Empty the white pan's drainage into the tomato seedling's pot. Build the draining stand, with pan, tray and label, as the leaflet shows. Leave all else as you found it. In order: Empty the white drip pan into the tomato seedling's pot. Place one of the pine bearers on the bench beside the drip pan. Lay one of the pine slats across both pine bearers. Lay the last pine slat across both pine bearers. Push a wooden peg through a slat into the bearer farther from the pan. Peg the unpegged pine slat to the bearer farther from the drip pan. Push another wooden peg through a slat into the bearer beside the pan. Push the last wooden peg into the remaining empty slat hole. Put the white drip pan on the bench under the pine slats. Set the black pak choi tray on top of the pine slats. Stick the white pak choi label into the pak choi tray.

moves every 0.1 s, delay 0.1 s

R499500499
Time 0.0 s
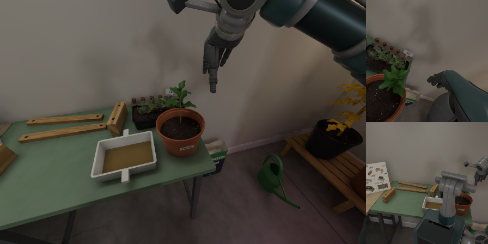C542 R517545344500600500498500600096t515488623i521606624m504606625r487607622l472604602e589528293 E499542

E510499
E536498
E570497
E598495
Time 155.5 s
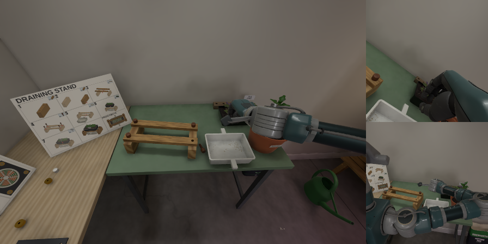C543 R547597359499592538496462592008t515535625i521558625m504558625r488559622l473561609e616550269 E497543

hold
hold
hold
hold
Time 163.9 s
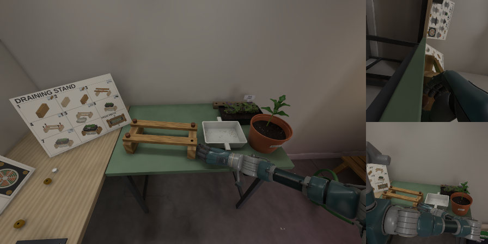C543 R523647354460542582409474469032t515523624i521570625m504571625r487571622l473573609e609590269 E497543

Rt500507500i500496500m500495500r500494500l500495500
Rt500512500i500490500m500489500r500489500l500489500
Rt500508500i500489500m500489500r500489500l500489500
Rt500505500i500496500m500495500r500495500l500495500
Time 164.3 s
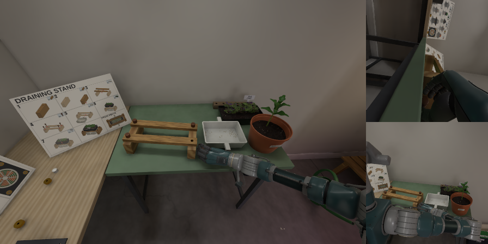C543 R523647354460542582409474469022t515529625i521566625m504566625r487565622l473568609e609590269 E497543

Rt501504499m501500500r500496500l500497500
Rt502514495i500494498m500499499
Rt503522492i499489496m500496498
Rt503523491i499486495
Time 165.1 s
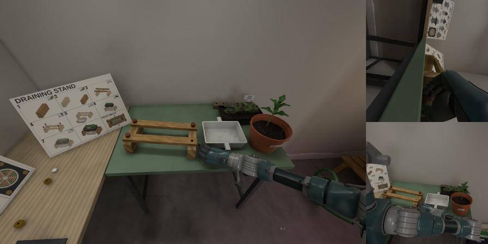C543 R523647354460542582409474469013t514535623i522565626m504560625r487557622l473559609e609590269 E497543

R503486491t502513496i499487496m500496499
R505479488
R505476488
R504469490
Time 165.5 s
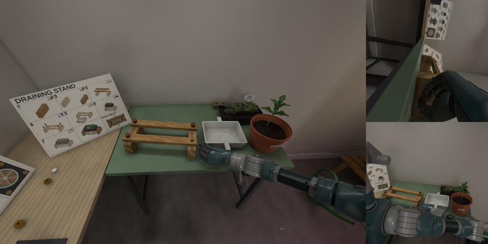C543 R524642352461542582409474469013t514534624i522564626m504560625r487557622l473558609e611587267 E497543

R502463491
R500456493499500500500
R498454495498500499500
R496460498494500497500
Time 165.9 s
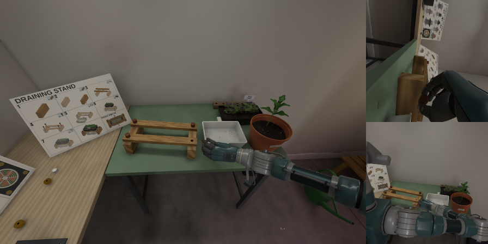C543 R526628348461543581408474469013t514534624i522564626m504560625r487557622l473558609e616578262 E497543

R494469501489500495500
R492478503486500494500
R491485505484501493500t503515495m500497498e494468521
R491490505483501493500
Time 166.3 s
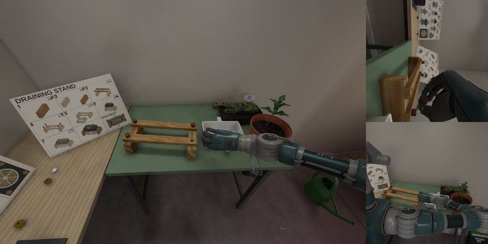C543 R524615348463555575407476473013t514534624i522564626m504560625r487557622l473558609e617565266 E497543

R491491506482502493500t503516495
R491491505482502493500i498487496
R491491505482502494500t503517495i498486496
R492492505483502494500
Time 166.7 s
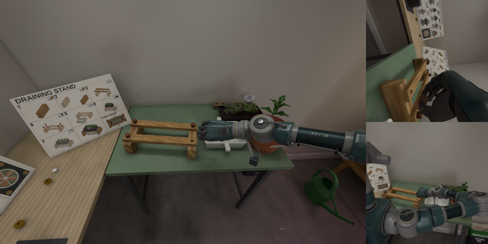C543 R520613349471575560404479480013t515534624i522564626m504559624r487557622l473558609e612550276 E497543

R492492505483502495500e480475521
R491492505482502495500t503514495i500487495e481483520
R490493505482503495500e482490519
R490493506482503495500e482494519
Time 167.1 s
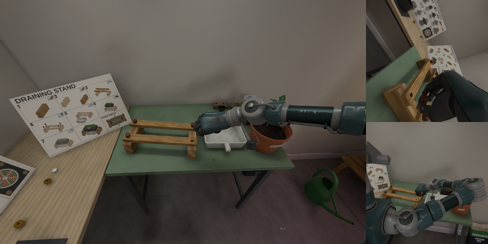C543 R518610351478589540403482487013t515534624i521564626m504559624r487557622l473558609e604539285 E497543

R491494505482503496500e482498519
R491494505482503497500e481498519
R491494505483503497500e480498519
R491494506483503497500e478497519
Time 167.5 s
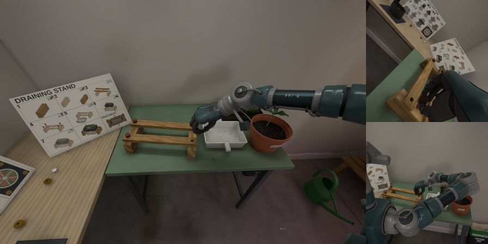C543 R515608353485597516401485495013t515534624i522564625m504559624r487557622l473558609e596537292 E497543

R491494505482503498500t502515495i498487496m500499500
R491494505482503498500
R491495505483503498500
R491496505483503498500
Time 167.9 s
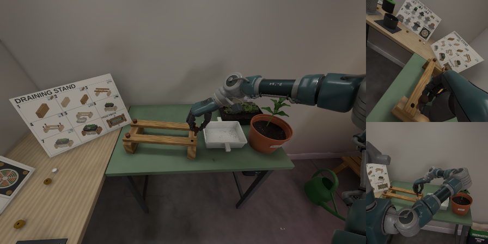C543 R512606354488599491401488502013t515534624i521564625m504559624r487557622l473558609e587536300 E497543

R491498505483503499500
R493507503487503499500
R496517501492502499500
R499517499
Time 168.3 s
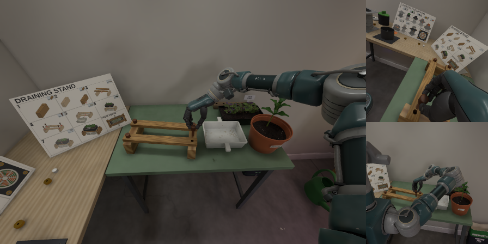C543 R509606356489595470401491508013t515534624i520564625m504559624r487557622l473558609e578538306 E497543

hold
hold
hold
R499500499502500500500
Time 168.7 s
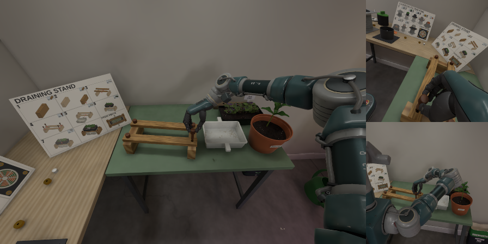C543 R508610356489594467401492509013t515534624i520564625m504559624r487557622l473558609e577541307 E497543

R499501499503500500500t501514495i500487496
R499501498504500500500
R499501497504500500500
R499501497504500500500
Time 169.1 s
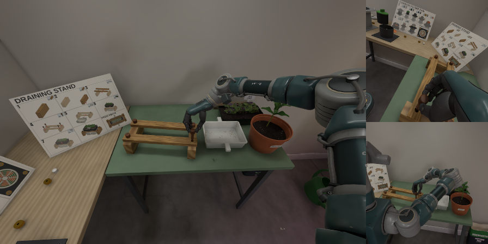C543 R508611356489595470401492509013t515534624i521564625m504559624r487557622l473558609e578541306 E497543

R499502497504500500500
R499503498
R499504498502500500500
R499503499
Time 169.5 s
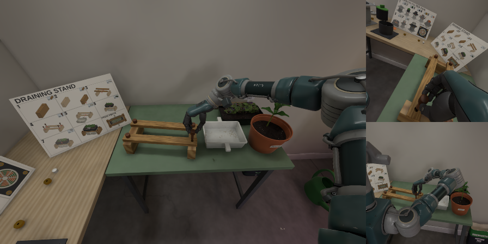C543 R508612355489596475401491509013t514534624i521564625m504559624r487557622l473558609e580540305 E497543

hold
hold
hold
R499501498
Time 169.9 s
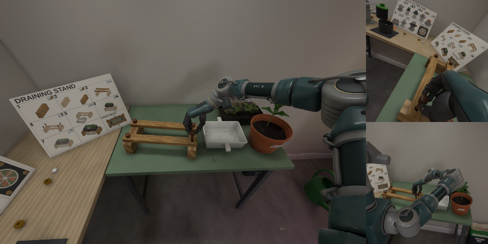C543 R508613355489596476401491509013t514534624i521564625m504559624r487557622l473558609e580541305 E497543

R500503498
R500505498
R499505499
R499504499
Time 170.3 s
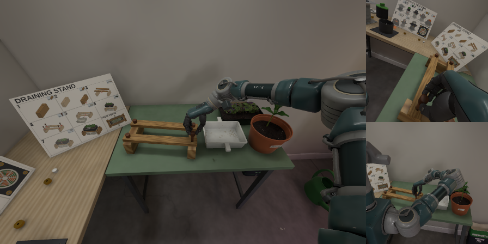C543 R508614355489596476401491509013t514534624i521564625m504559624r487557622l473558609e580541305 E497543

R499504498
R499505497
R499505497t502516495i499485495m501498499
R499506497t502518494i499484495m501497499
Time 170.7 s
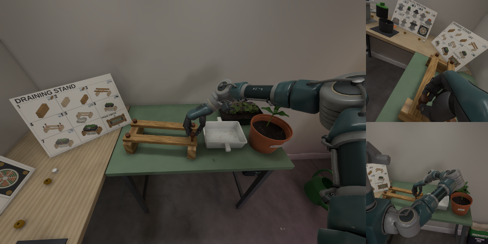C543 R508615355489596476401491509013t514534624i521564625m504559624r487557622l473558609e580542306 E497543

R499499499t503521492i499483494m501496498
hold
hold
R499499498
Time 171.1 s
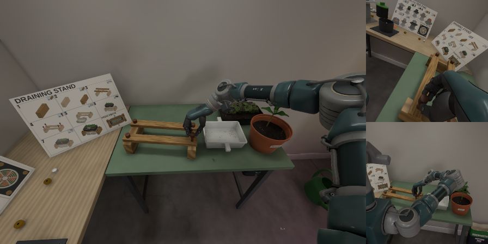C543 R508615355489596476401491509013t514534624i522564625m505560624r487557622l473558609e580542306 E497543

hold
hold
Rt503515495i498485495m500497499
Rt502513496i498486496
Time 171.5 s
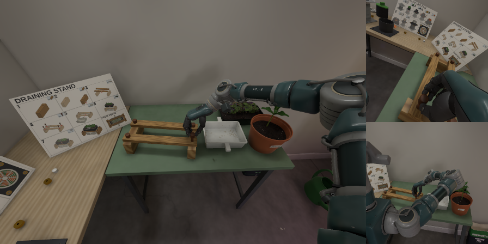C543 R508616355489596476401491509013t514534624i522564625m505560624r487557622l473558609e580542306 E497543

R500500499500500501500
R500500499499500501500t503513496m500498499
R500501499499500502500
R500502499
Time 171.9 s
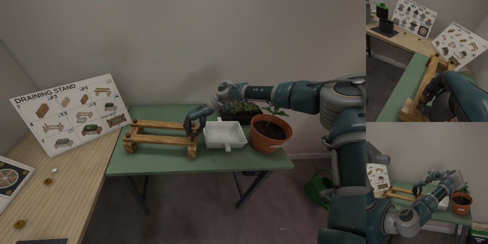C543 R509616355488596475401490509013t514533624i521564626m504559624r487557622l473558609e581543305 E497543

R500503499
R499505499t503517494i499486495m500498499
R499506499t503519493i499485494m500497499
R499500499500500500500t504521492i500483494
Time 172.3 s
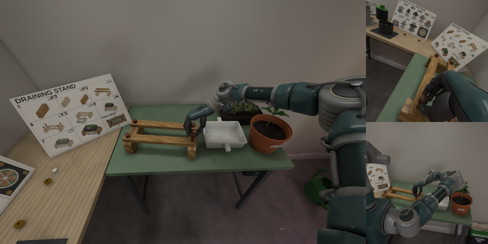C543 R509616355486596475401488509013t515534624i521564626m504559624r487557622l473558609e581544306 E497543

Ri500483494
Rt503520493m500496499
hold
hold
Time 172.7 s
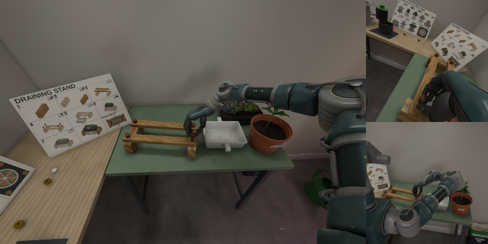C543 R509616355486596475401488509012t515534624i522564625m504559624r487557622l473558609e581544305 E497543

hold
Rt503518494i499484494m501498499
R499500498t502513496i499486495m501499499
R499503497
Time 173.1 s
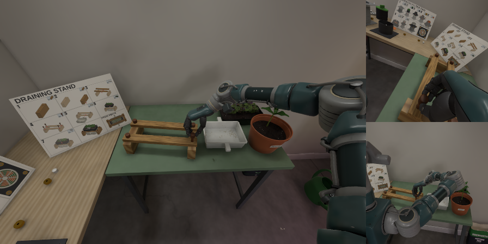C543 R509616355486596475401488509012t515534624i522564625m504559624r487557622l473558609e581544306 E497543

R499505497
R499507498t502515495
R499509498t503518494i498485495m500498500
R499510498t503520493i498484494m500497499
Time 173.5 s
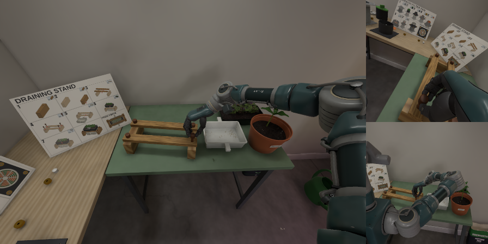C543 R508617355486596475401488509013t515534624i522564625m504559624r487557622l473558609e581544306 E497543

R499508498t503521493i499483494
R499506498
hold
hold
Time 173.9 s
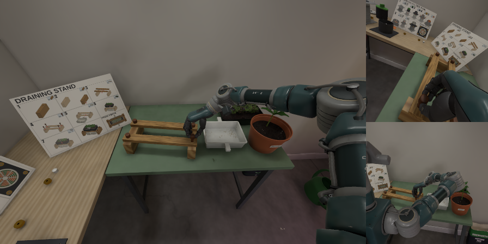C543 R508618355486596475401488509013t515534624i522564625m504559624r487557622l473558609e581545306 E497543

R499502498t502517494i498485495
R499500498t501507498i499494498m500499499
R499499498t500499500i501500500m500501500
R499499498t500499500i501501500r500501500l500501500
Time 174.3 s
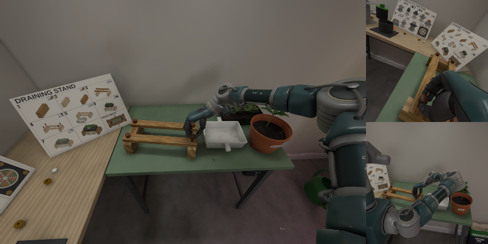C543 R508618355486596475401488509013t515534624i521564625m504559624r487557622l473558609e581545306 E497543

Rt500498500i500501500m500502500r500503500l500503500
R499498498t500498500i500502500m500503500r500504500l500504500
R499492499t500495500i500504500m500505500r500506500l500506500
R498486499t501493500i500505500m500507501r500510500l500511500
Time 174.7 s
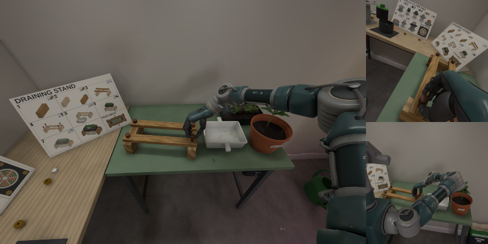C543 R508618355486596475401488509018t515531624i522566626m504562624r487559622l473561609e581545306 E497543

R495484499503501499500i499503500r500509500l500508500
R492485498506501497500t500497500i499500500m500504501l500506500
R489490497510502496500
R487494497513503496500
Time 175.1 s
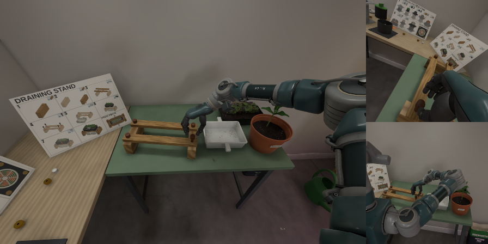C543 R507613355488597479401490509030t515525624i521570626m504568625r487569622l473571609e581540304 E497543

R486497497513503496500
R487498498512503496500e500490497
R490503498508502497500e499498500
R494507499505501498500e499502501
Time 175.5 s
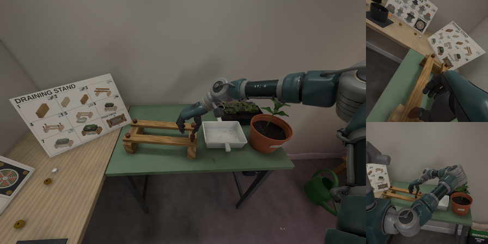C543 R502611355493600496401494512030t515524624i521569626m504569625r487570622l473572610e582534303 E497543

R498506499
hold
hold
hold
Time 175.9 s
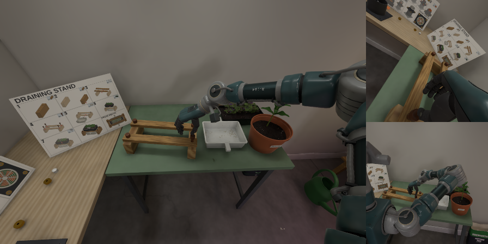C543 R501613355495600500401495513030t515524624i521569626m504569625r487570622l473572610e581534303 E497543

R499500498
R499501497
hold
hold
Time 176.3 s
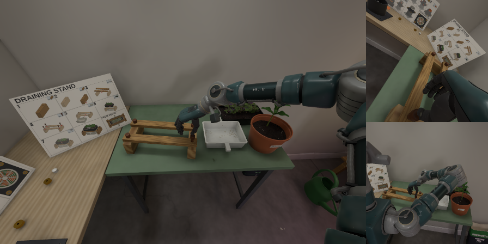C543 R501613354495600500401495513030t515524624i521569626m504569625r487570622l473572610e582534302 E497543

R499500499
hold
hold
hold
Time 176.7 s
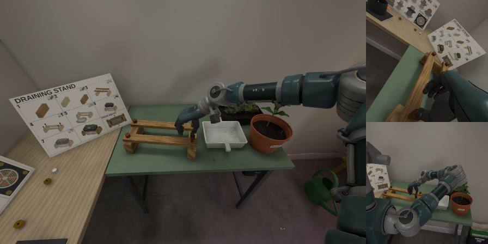C543 R501614354495600500401495513030t515524624i521569626m504569625r487570622l473572610e582534303 E497543

R499501499
R499503499
R499505499
R499508498
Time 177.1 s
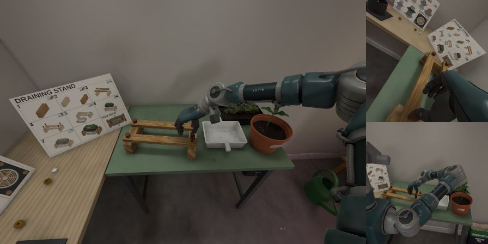C543 R501614354495600500401495513030t515524624i521569626m504569625r487570622l473572610e581534303 E497543

R499510498
R500511499
R500511499
R500510498t500498501
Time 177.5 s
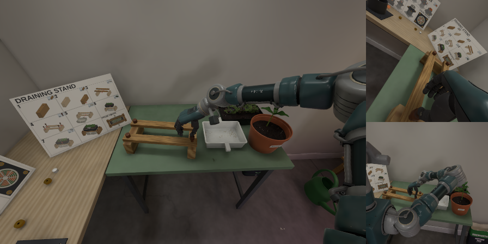C543 R501616355495600500401495513029t515525624i521569626m504569625r487570622l473572610e581535304 E497543

R500510498t499498501
R500510498
R500510499
R500510499
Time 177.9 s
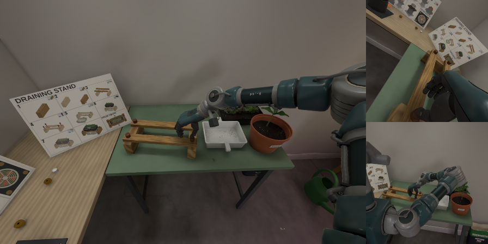C543 R501618355495600500401495513029t515525624i521569626m504569625r487570622l473572610e581536304 E497543

R500511498t499497500
R500511498
R500512498
R500515498
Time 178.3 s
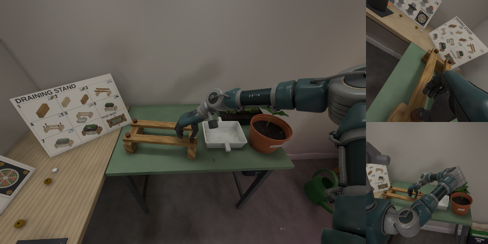C543 R501620355495600501401495513030t515525624i521569626m504569625r487570622l473572610e580537305 E497543

R501517498t499498501
R501519498
hold
R501516498t499498502
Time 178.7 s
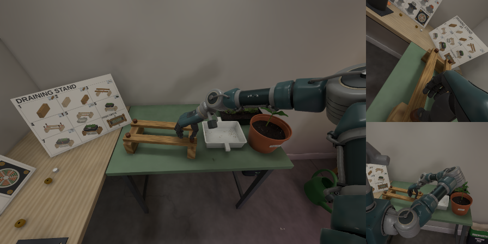C543 R501620356496600501401496513030t515524624i521569626m504569625r487570622l473572610e580537306 E497543

R500514498
R500511498
R500509497
R501507497
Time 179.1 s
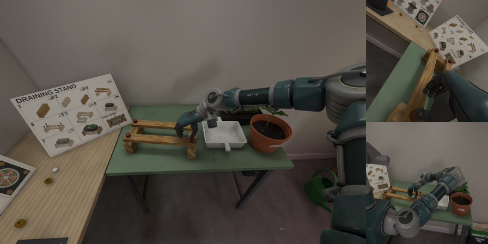C543 R501620356496600501401496513030t516524625i521569626m504569625r487570622l473572610e580537306 E497543

R501506497t498498501
R500505498
Rt498497500
hold
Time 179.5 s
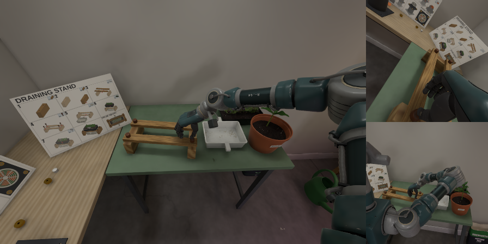C543 R501619355496600500401496513030t515525625i521569626m504569625r487570622l473572610e580537305 E497543

hold
R501505498
R501502498e503502500
R501496498e502496500
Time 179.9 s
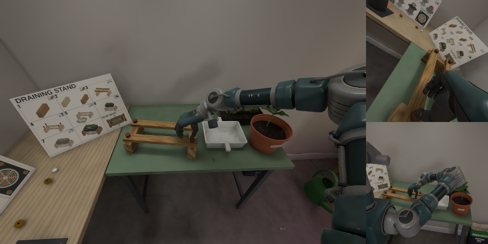C543 R501619355495600500401495513031t515524625i521569626m504569625r487570622l473572610e580537305 E497543

R500488499e502489500
R499478499t501500500e502483500
R499472498t501502500e501477500
R499472498e501476500
